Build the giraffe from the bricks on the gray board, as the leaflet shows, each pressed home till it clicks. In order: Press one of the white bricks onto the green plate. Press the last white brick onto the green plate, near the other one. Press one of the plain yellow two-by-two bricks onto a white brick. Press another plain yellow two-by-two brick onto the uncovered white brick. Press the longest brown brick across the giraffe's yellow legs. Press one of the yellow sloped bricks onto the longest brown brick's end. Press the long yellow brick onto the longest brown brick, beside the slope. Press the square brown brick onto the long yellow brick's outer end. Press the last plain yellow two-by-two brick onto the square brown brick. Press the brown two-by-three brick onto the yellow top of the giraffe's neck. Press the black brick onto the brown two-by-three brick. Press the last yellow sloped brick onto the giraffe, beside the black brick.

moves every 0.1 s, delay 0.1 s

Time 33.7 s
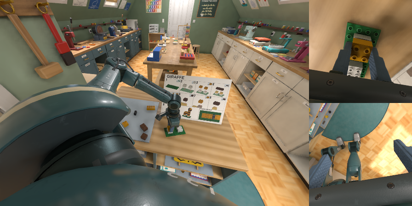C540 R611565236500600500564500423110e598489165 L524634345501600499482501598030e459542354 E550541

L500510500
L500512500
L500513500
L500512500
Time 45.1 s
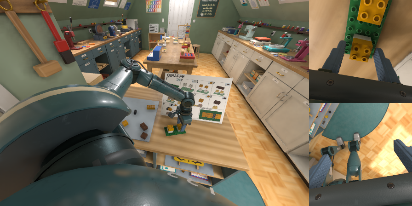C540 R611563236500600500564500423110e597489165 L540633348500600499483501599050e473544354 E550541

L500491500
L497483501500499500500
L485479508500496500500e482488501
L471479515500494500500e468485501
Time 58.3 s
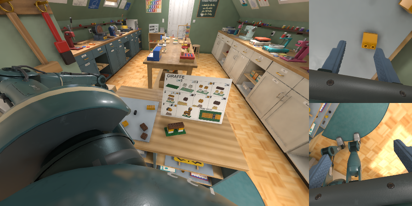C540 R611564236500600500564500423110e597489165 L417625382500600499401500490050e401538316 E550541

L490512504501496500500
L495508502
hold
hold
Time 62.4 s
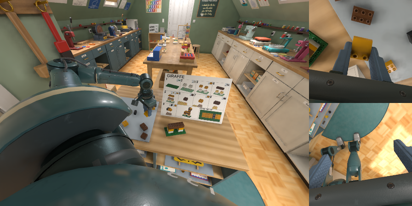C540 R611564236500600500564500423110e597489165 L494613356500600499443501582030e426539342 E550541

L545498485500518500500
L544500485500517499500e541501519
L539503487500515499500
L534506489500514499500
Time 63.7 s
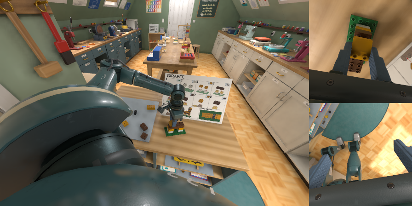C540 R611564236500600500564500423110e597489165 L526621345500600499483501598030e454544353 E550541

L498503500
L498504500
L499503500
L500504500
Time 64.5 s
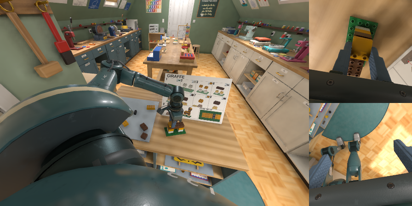C540 R611564236500600501564501423110e597489165 L525623346499600499483501598030e455545354 E550541

L499516500500501499500
L499513500
L499512500
L499506500
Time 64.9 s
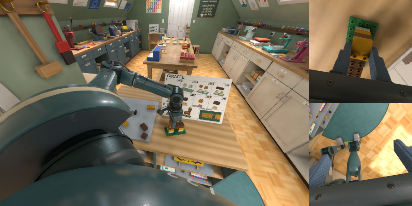C540 R611564236500600501564501423110e598489166 L526624346501600500483501599030e455545354 E550541

L499501500
L499500500
hold
hold
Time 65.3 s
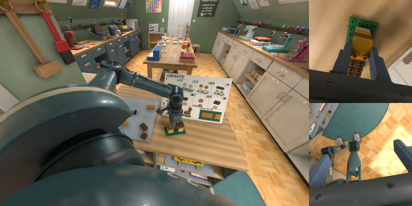C540 R611564236500600500564500423110e597489165 L525624345501600499483501599030e454545353 E550541

L500500500
L500500500500500501520
hold
hold
hold
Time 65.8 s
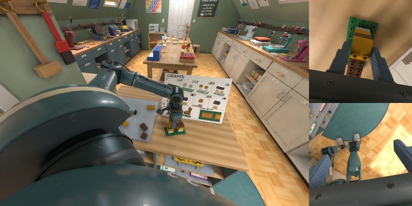C540 R611564236500600500564500423110e597489165 L525624345500600499483501599045e454545353 E550541

L500498500
L500491500
L499483502e495492500
L490478512500501500500e485489498
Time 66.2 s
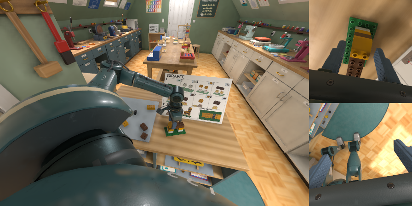C540 R611564236500600500564500423110e597489165 L525621345500600499484501599050e453544353 E550541

L479479522499502500500e474489495
L471488532499503499500
L467498537500503499500
L465503539501503499500
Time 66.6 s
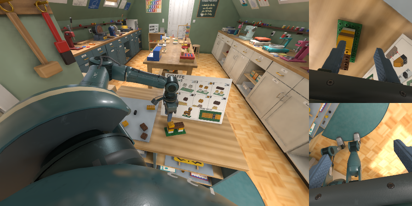C540 R611564236500600500564500423110e597489165 L515615356501600499487501599050e441541350 E550541

L466505539502504499500
L470507542502504499500
L475510545501504500500
L479512545500504501500
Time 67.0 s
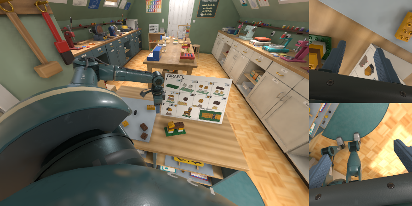C540 R611564236500600500564500423110e597489165 L501617374502600500492500600050e434541347 E550541

L483513544500504501500
L486514537500504501500
L490514529500503501500
L494515518501502501500e512502505
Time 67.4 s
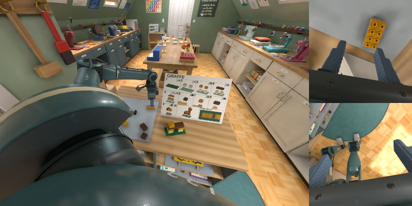C540 R611564236500600500564500423110e597489165 L493623392501600499498501600050e438543349 E550541

L497514510501501501500
L499508504
hold
hold
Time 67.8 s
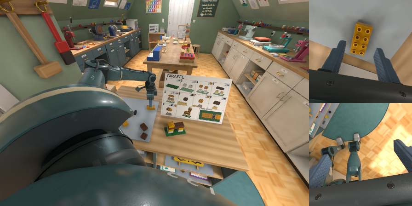C540 R611564236500600500564500423110e597489165 L492628396500600500500500600050e441544350 E550541

hold
L500507500500501500500
L500514499
L500517499
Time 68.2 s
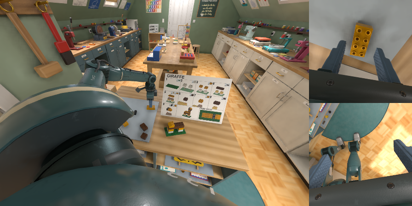C540 R611564236500600500564500423110e597489165 L492630396500600500500500600050e441544350 E550541

L499517500
L500515500
L500513500
L500507500
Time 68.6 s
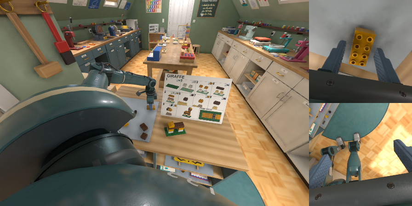C540 R611564236500600500564500423110e597489165 L492638396500600500500500600050e444547350 E550541

hold
L500500500
L500500500500500500460
L500500500500500500460
L500500500500500500460
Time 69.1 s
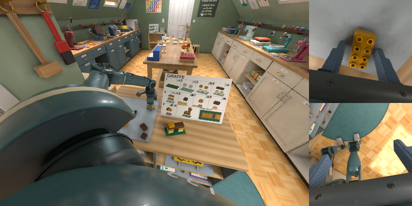C540 R611564236500600500564500423110e597489165 L492638396500600500500500600043e444547350 E550541

L500500500500500500461
hold
hold
L500498500
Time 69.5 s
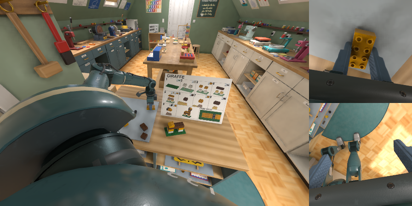C540 R611564236500600500564500423110e597489165 L492638396500600500500500600030e444547350 E550541

L500491500
L501481499
L503469493
L506461486500498500500
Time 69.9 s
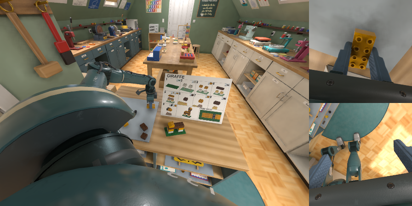C540 R611564236500600500564500423110e597489165 L492632395500600500500500600030e443546350 E550541

L512464474500496499500
L518474463500495499500
L525482458500495499500
L531486458500495500500e505496503
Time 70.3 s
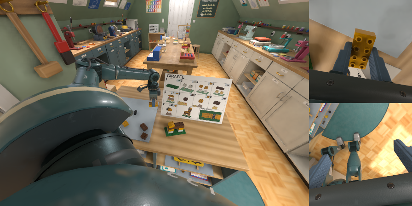C540 R611564236500600500564500423110e597489165 L499618382501600501494499600030e436542348 E550541

L535491461500496500500e516497507
L539494464501497500500e523499509
L541496465500497500500e532500511
L542496467500497500500
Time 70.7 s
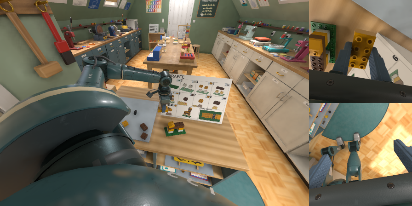C540 R611564236500600500564500423110e597489165 L517614364501600502488498599030e445540351 E550541

L542497467499497500500
L539499469498497501500
L532505474498498501500
L523512480498498500500
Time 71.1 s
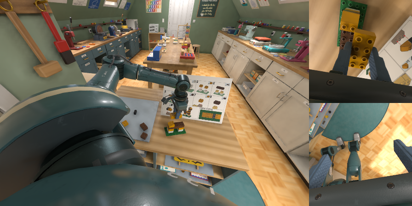C540 R611563236500600500564500423110e597489165 L534614350499600500484499599030e462541354 E550541

L513517489
L505517496
L501511499
hold
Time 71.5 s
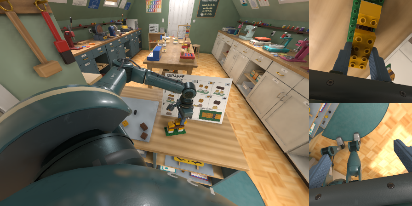C540 R611563236500600500564500423110e597489165 L538620347500600499483501599030e466544354 E550541

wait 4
L499500500
hold
hold
hold
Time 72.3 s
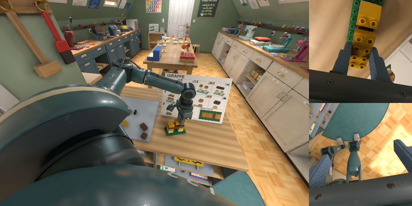C540 R611563236500600500564500423110e597489165 L538620347500600499483501599030e466544354 E550541

L497502500
L494503500
L495504499
L499504499
L501505500
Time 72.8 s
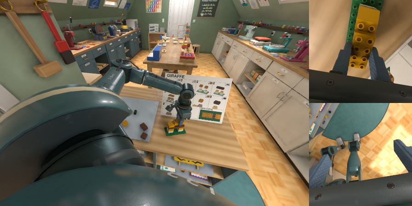C540 R611563236500600500564500423110e597489165 L536621347500600499483501599030e464545354 E550541

L501505500
L500507500
L500509500
L500513500
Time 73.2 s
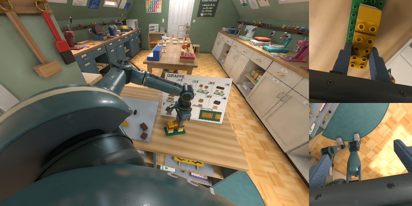C540 R611563236500600501564501423110e597489165 L536623347499600500483500599030e465545355 E550541

L500516500
L499517500
L499516500
L499511500
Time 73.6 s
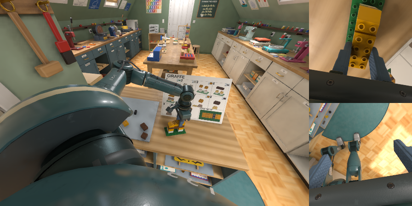C540 R611564236500600501564501423110e598489166 L537623348499600500483500599030e466546355 E550541

L500504500
L500500500500500500500e502497500
hold
hold
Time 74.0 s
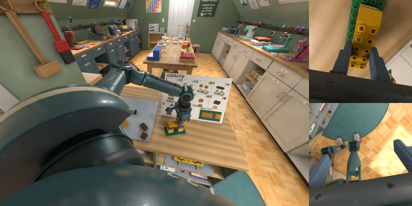C540 R611564236500600500564500423110e597489165 L536624347500600500483500599030e465545354 E550541

hold
L500500500500500500520
hold
hold
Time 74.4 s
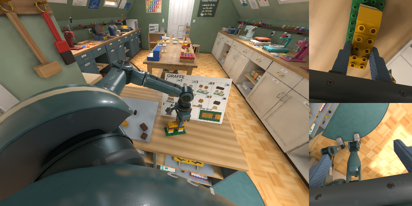C540 R611564236500600500564500423110e597489165 L536624347500600500483500599036e465546354 E550541

hold
L500499500
L500492500
L498484500
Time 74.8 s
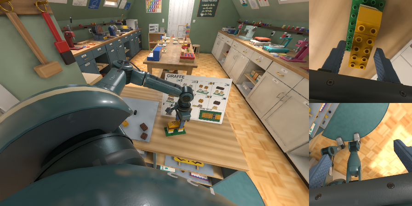C540 R611564236500600500564500423110e597489165 L536624347500600500483500599050e465545354 E550541

L488478497500504500500
L477478494500508500500
L464487492500512500500
L456498490500516500500
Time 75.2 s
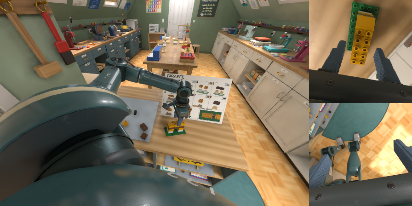C540 R611564236500600500564500423110e597489165 L529615345500600500491500600050e454542353 E550541

L453506489500517501500
L452509488500516501500
L453510488500516500500
L454511488500516500500
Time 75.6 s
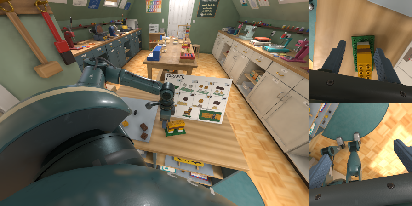C540 R611564236500600500564500423110e597489165 L510616341500600500514500599050e439541349 E550541

L457512489500515501500
L462512491500514501500
L469512493500511500500
L474513494500508500500
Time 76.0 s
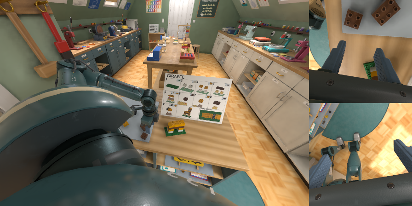C540 R611564236500600500564500423110e597489165 L490622335500600500538500592050e419539337 E550541

L483514496500506500500
L491514498
L497508500500501501500
hold
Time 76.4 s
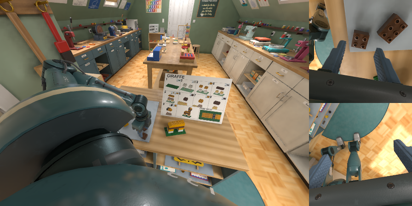C540 R611564236500600500564500423110e597489165 L484628334500600500545500589050e417539335 E550541

L500500500
hold
L500501500
L501507500
L501513499
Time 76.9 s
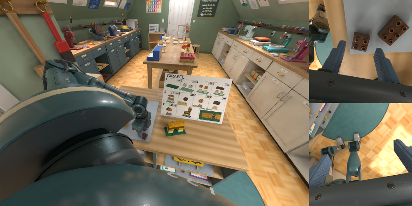C540 R611564236500600500564500423110e597489165 L484629334500600500545500589050e418539336 E550541

L501516499
L501517500500499500500
L500515500
L500512500
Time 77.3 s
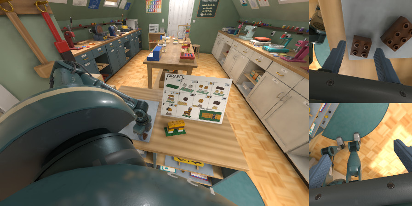C540 R611564236500600500564500423110e597489165 L484636333499600500544500590050e421541339 E550541

L500507499
hold
hold
L500499501500500500460
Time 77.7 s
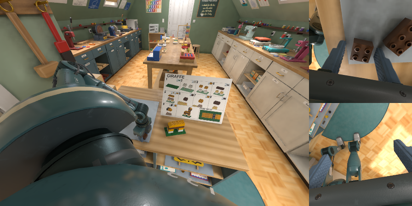C540 R611564236500600500564500423110e597489165 L484638333500600500544500590050e422541340 E550541

L500500501500500500460
L500500500500500500460
L500500500500500500460
L500500500
